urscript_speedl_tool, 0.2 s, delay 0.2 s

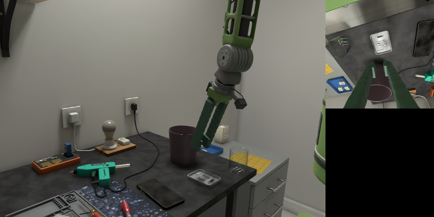R 140 320 857, -21 92 33, -80 4 -60, 25. Camera 441, 0 23 97, 100 -2 0

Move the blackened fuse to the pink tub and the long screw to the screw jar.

speedl(in_tool([0.013, 0.000, 0.024, 0.03, 0.00, -0.04]), a=5)
rq_move(210)
